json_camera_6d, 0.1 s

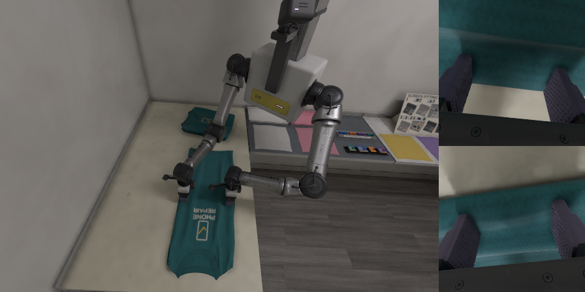R -175 240 1016, -7 69 72, 4 -72 70, 80. L 54 258 1018, -6 69 72, 4 -72 69, 80. Base. Camera 935, 7 -69 -72
{"right": {"position": [-0.175, 0.240, 1.016], "rotation": [-0.997, -0.077, -0.017, 0.044, -0.717, 0.696], "gripper": 0.080}, "left": {"position": [0.054, 0.258, 1.018], "rotation": [-0.997, -0.073, -0.015, 0.042, -0.719, 0.693], "gripper": 0.080}, "base": [0.000, 0.000, 0.000]}

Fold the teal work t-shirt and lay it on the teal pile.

{"right": {"position": [-0.175, 0.241, 1.018], "rotation": [-0.997, -0.077, -0.017, 0.044, -0.717, 0.695], "gripper": 0.080}, "left": {"position": [0.054, 0.259, 1.018], "rotation": [-0.997, -0.073, -0.015, 0.042, -0.720, 0.693], "gripper": 0.080}, "base": [0.000, 0.000, 0.000]}
